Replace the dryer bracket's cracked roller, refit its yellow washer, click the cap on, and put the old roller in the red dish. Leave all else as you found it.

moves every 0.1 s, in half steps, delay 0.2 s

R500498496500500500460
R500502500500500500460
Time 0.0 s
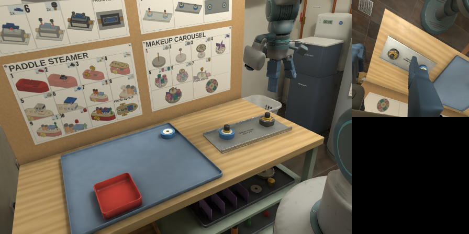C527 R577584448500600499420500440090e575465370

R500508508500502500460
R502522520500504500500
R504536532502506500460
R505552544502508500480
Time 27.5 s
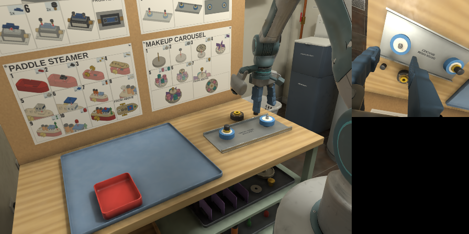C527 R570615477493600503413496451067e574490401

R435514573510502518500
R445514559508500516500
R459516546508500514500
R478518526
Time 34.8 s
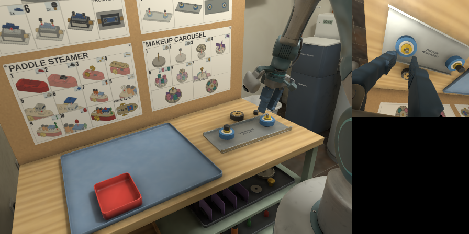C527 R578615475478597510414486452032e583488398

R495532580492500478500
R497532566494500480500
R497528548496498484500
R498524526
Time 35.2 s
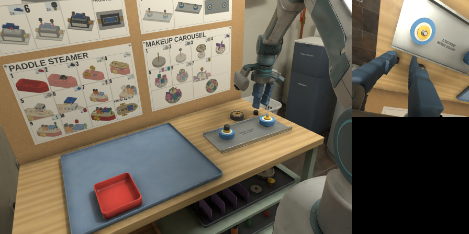C527 R577620493495600502413496452032e577507412

R498518508500500498500
R500508500
hold
hold
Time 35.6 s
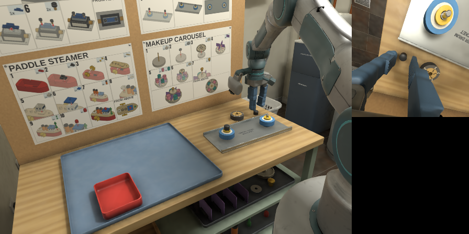C527 R577625498500600499413500451032e575514415

hold
R502504500
R506512504
R506524504
R504530504
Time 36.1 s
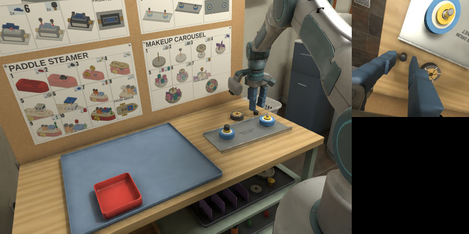C527 R577626499500600500413500451032e576515416

R504526500
R504514500
R502504498
hold
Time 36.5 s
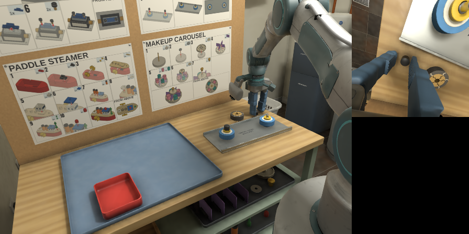C527 R578632500500600500413500451032e576520417

hold
R500502496500500500479
hold
hold
hold
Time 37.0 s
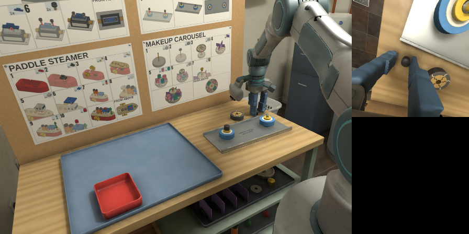C527 R578633500500600500413500451031e576520418

hold
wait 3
R500492496
R500480496
R500458488
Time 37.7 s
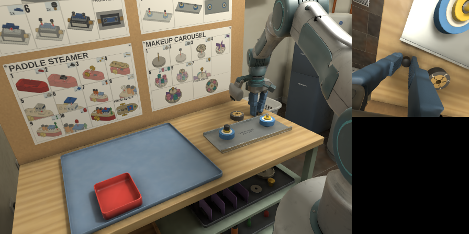C527 R578632500500600500413500451019e576520417

R502444476
R505442452
R505448430
R507450418
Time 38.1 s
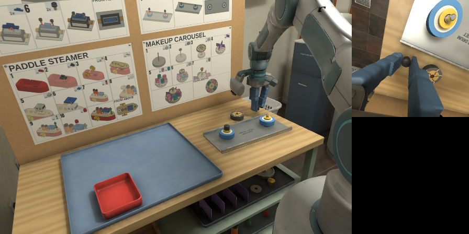C527 R579623495500600500413500451019e577509413

R507452416
R507462424
R505474436
R505498452
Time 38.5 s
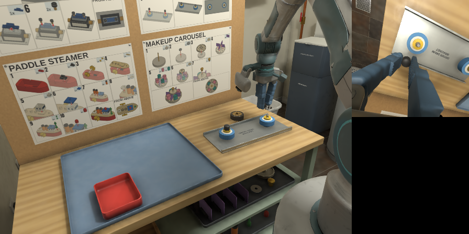C527 R580614478500600501413500451019e577492402

R502518468
R500524482
R500518492
hold
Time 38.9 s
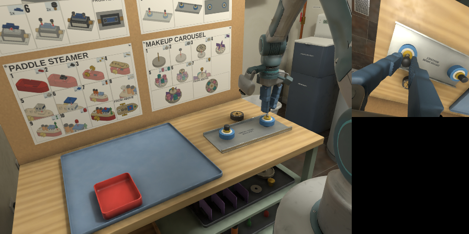C527 R581616471500600500413500451019e578489399

hold
hold
R500500496
R500504496
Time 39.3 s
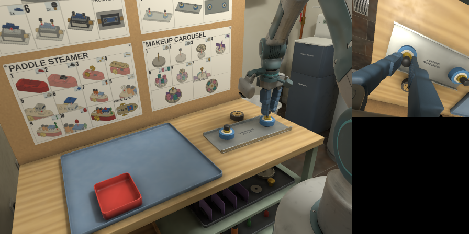C527 R581617471500600500413500451019e578489400

R498508496
R498508498
R500510498
R500510496
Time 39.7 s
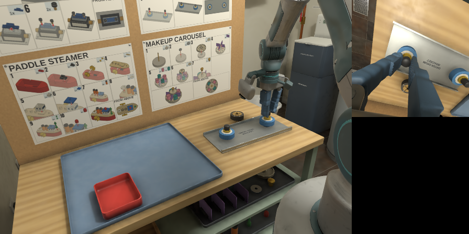C527 R581619471500600500413500451019e578490401

R500508496
R500508496
R500512496
R500512496500500500500
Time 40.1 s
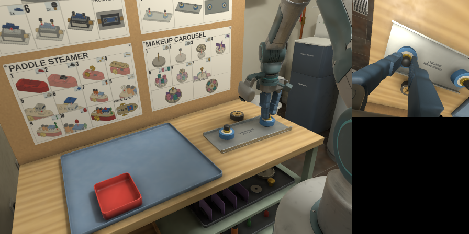C527 R581621471500600500413500451019e578491401

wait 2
R500506496
R500500496
R500494496
R500490496
hold
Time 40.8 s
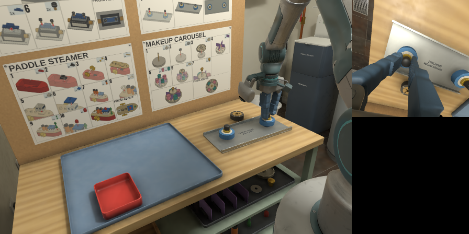C527 R581621471500600500413500451019e578491401

hold
R500492496
R500494496500500498510
R500494496500500498509
hold
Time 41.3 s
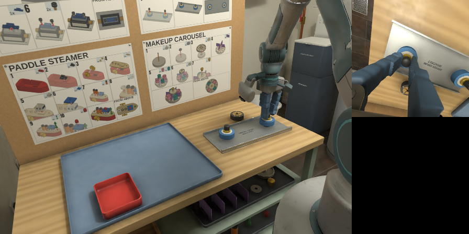C527 R581621471500600500413500451020e578491401

hold
hold
hold
R498488496
R496478496
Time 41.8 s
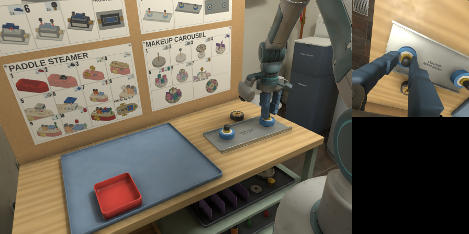C527 R581621471500600500413500451029e578491401

R490466502
R480464510500500500540
R464480524
R446500535
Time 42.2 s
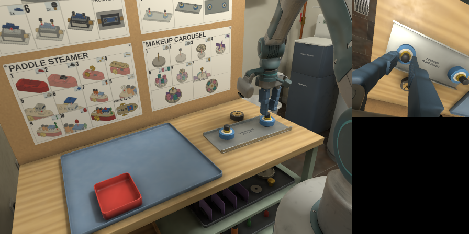C527 R579615472500600500413500451029e576489399

R431514545
R423516551
R423516549
R429514545
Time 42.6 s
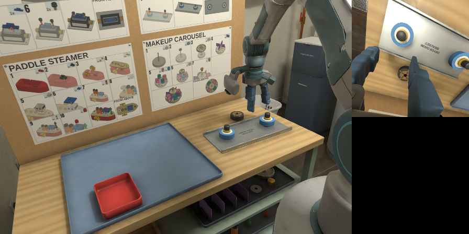C527 R565617482501600499413500451069e569496405

R444516537
R458520528
R476520514
R492514502502500502500
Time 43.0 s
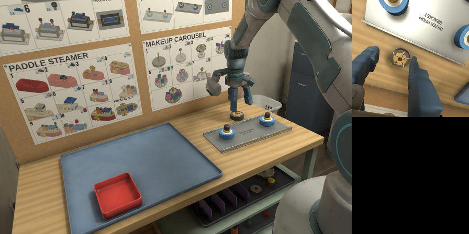C527 R552622490501600499413500451069e562506411

R498506498
hold
hold
hold
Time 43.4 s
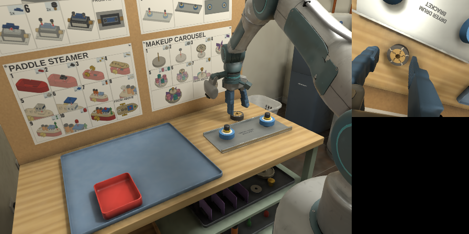C527 R551624491500600500413500451069e562508411

R500504498
R500514498
R502526500
R502530500
R502526500
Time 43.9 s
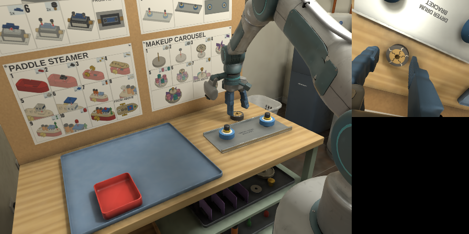C527 R551627491500600500413500451069e562510413

R502516500
R502504498
hold
hold
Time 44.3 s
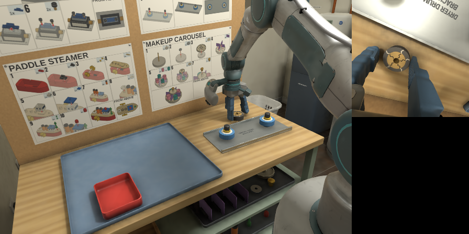C527 R552632492500600500413500451069e562513414

R500498498
hold
hold
R500496496500500500477
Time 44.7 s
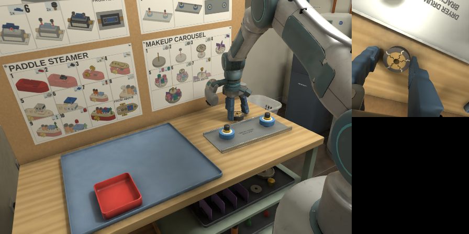C527 R552632492500600500413500451069e562513414

hold
hold
hold
hold
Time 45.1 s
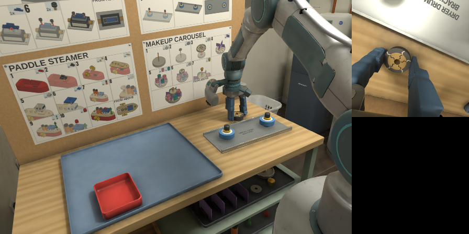C527 R552632492500600500413500451056e562513414

hold
R500486498
R500472496
R496448494
R488436486
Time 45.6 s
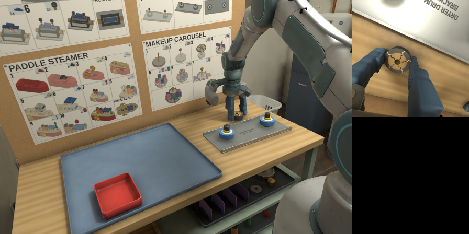C527 R552631492500600500413500451056e562513414

R470444468
R453466449
R437484435
R427492425
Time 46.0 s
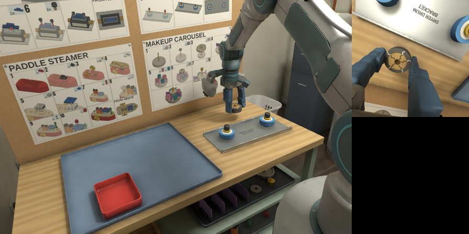C527 R546620486500600500413500451056e559502407

R423494421500500500500
R423496421
R425496421
R425496421
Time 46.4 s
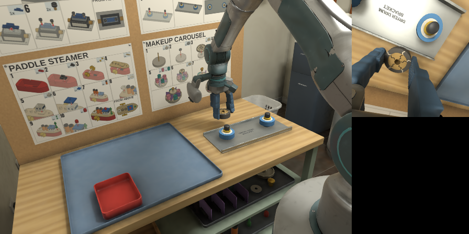C527 R530619470500600501413501451056e551493399

R423496421
R423496421
R423496421
R425496421
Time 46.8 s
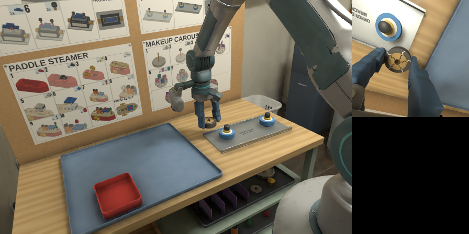C527 R513619453500600501413501451056e542488391

R425496421
R425496421
R423496421
R423498423
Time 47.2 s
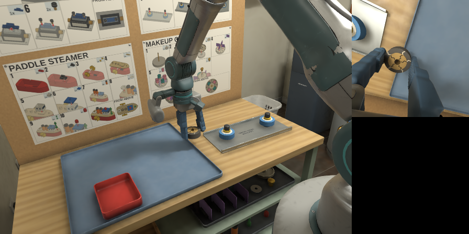C527 R497619437501600501413501451056e533484382

R425498423
R425496423
R425496421
R425496421
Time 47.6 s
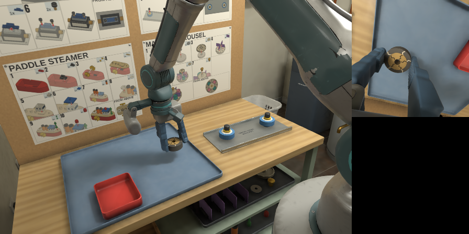C527 R480619420501600501413501451056e524483374

R427496423
R427496423
R425496423
R425498423
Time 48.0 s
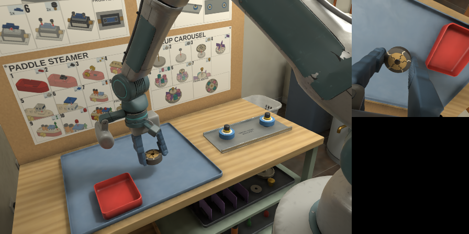C527 R464618403501600501413501451056e516484364

R429498425
R433496429
R443496439
R457500451
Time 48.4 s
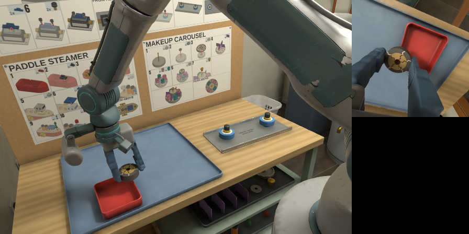C527 R448618387501600501413501451056e507486356

R474506472
R488508488
R498506496
hold
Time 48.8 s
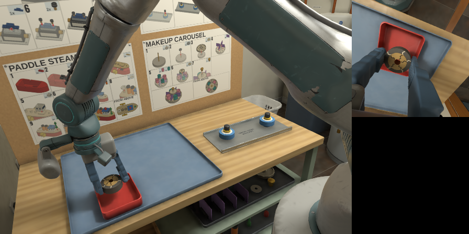C527 R441620380501600501413501451056e503489352

hold
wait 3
R504496502
R506496502
hold
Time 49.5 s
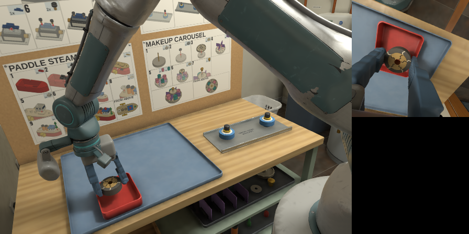C527 R441620380500600500413501451056e503489352

hold
hold
R510508502
R516520502
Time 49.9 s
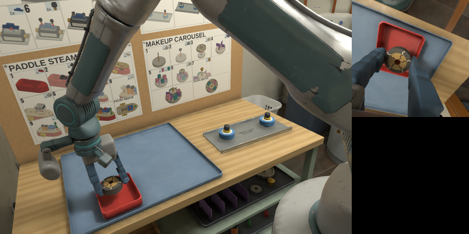C527 R441620380500600500413500451056e503489353

R512532502
R506538500
R502532500
R502520500
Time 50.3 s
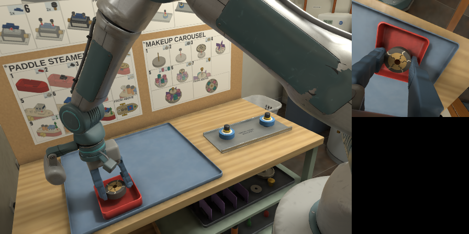C527 R443627381501600500413501451056e501492354

hold
hold
hold
R502498500500500502510
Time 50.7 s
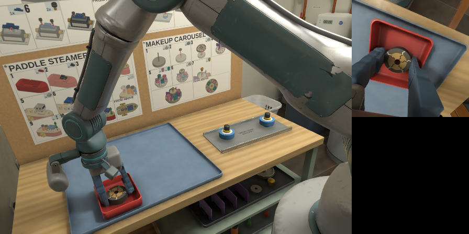C527 R443630381500600500413501451056e500494355

R502498500500500502507
R504498500500500500500
hold
R502496498
R500486498
